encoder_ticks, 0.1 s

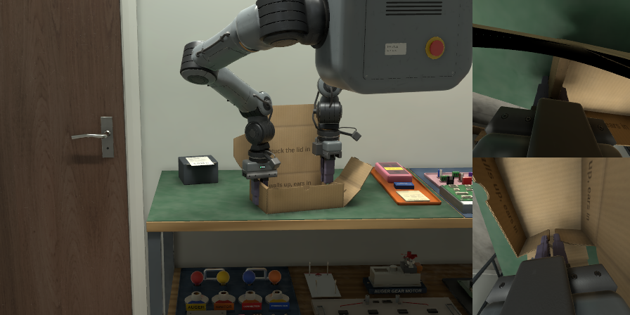R joints 80 15 -115 82 -61 -6 68, 471 -81 73, 0 0 -100, 100 -1 0, 12. L joints 70 22 -108 77 -61 -12 144, 473 138 24, -1 0 -100, -1 -100 0, 14. Torso joints 766. Base. Camera -1347 793 610, 93 -30 -23, -31 -95 0
2959,2219,737,2981,1351,1984,2823,12,2847,2303,818,2925,1352,1912,3685,14,766,0,0,2048

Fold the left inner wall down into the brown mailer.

2956,2219,734,2978,1355,1981,2822,12,2847,2301,819,2926,1350,1912,3687,9,766,0,0,2048
